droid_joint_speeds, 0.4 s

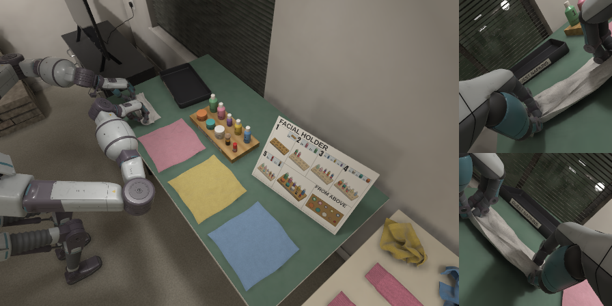R joints 104 33 -75 123 27 -90 71, 712 26 31, 23 -1 -97, 96 16 23, 0, tips 24 55 152, 30 74 153, 6 62 154. L joints 100 63 -68 126 38 -66 57, 731 217 30, 23 0 -97, -96 18 -22, 0, tips 23 -55 152, 31 -73 153, 6 -67 154. Torso joints 280. Base. Camera 470 -1043 1054, 36 48 -80, 79 -61 -1

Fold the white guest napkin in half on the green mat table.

[0.02, 0.01, -0.03, 0.01, 0.01, 0.00, 0.03, 1.00, 0.000, 0.000, 0.000, 0.000, 0.000, 0.000, 0.000, 0.000, 0.000, 0.00, 0.00, -0.01, 0.02, 0.00, -0.02, 0.00, 1.00, 0.000, 0.000, 0.000, 0.000, 0.000, 0.000, 0.000, 0.000, 0.000, 0.000, 0.000, 0.000, 0.000]
